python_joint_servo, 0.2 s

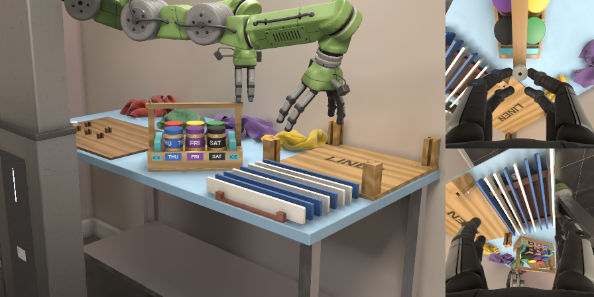R joints 70 15 61 23 128 154 -113, 290 -607 223, 11 33 -94, -95 31 0, 126, tips 18 -74 147, 18 74 147, -18 74 147, -18 -74 147. L joints -51 40 20 44 133 130 49, 445 -251 210, 0 0 -100, 71 71 0, 22, tips 18 19 146, 18 -19 146, -18 -17 146, -18 17 146. Torso joints 846. Base. Camera -818 -1402 532, 69 67 -27, 70 -71 0
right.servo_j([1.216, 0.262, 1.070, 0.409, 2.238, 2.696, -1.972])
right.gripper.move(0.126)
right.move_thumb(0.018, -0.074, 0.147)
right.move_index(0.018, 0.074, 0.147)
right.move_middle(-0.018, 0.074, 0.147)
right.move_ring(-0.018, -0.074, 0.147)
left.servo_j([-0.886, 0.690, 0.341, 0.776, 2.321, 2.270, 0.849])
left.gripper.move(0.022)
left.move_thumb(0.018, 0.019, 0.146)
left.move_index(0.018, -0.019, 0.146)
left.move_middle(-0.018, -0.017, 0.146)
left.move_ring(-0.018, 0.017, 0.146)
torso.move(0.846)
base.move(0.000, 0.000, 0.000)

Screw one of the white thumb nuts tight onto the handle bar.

left.servo_j([-0.900, 0.672, 0.393, 0.730, 2.332, 2.253, 0.429])
left.gripper.move(0.005)
left.move_thumb(0.018, 0.008, 0.142)
left.move_index(0.018, -0.004, 0.141)
left.move_middle(-0.018, -0.006, 0.142)
left.move_ring(-0.018, 0.006, 0.141)
